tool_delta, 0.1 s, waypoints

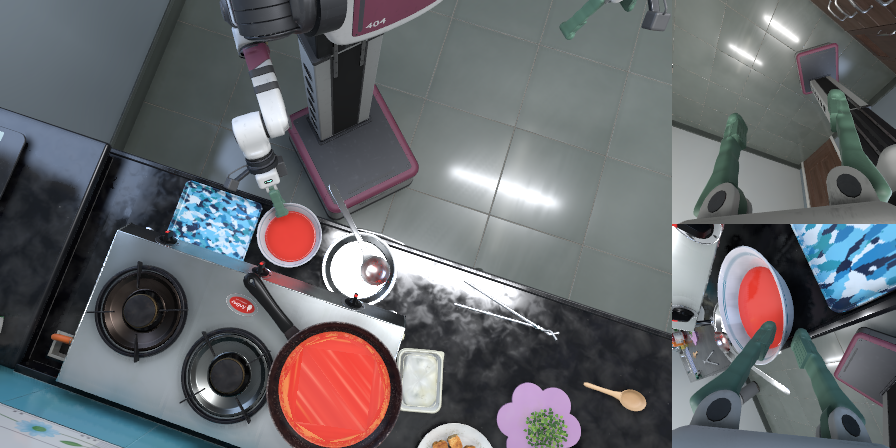R -134 1148 219, 23 75 -62, -25 66 71, 22. L 435 764 469, 0 100 0, -90 0 -44, 100. Camera 1201, 0 99 15, 100 0 0

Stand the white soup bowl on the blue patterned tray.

R500501502500501500499 L499500500
